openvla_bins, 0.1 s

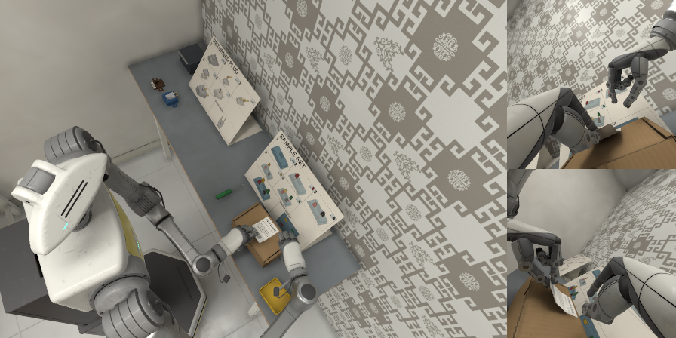R 100 263 1276, -20 -24 95, -10 -96 -26, 5, tips 16 35 134, 17 66 136, 6 47 80, -11 44 72. L 5 248 1303, 60 -9 80, -47 77 43, 0, tips 17 -40 134, 19 -51 134, 7 -48 68, -11 -47 60. Base. Camera 1386, 8 -47 -88

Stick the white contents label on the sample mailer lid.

125 122 134 128 128 130 14 128 128 128 128 128 128 128 128 128 128 128 128 128 129 131 127 126 129 1 128 128 128 128 128 128 128 128 128 128 128 128 128 128 128
